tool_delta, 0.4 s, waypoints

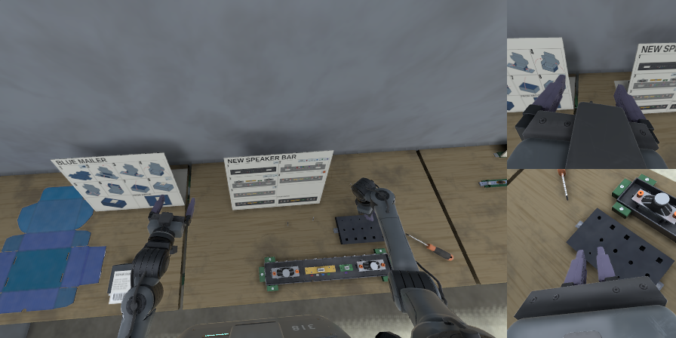R 545 861 120, 51 77 -39, -60 -1 -80, 23. L -266 633 135, 0 46 89, 99 15 -8, 94. Base. Head -4 68. Camera 945, 0 93 38, 100 0 0

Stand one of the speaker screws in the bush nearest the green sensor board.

R509477506498503503500 L500500500500499500500 B500500500
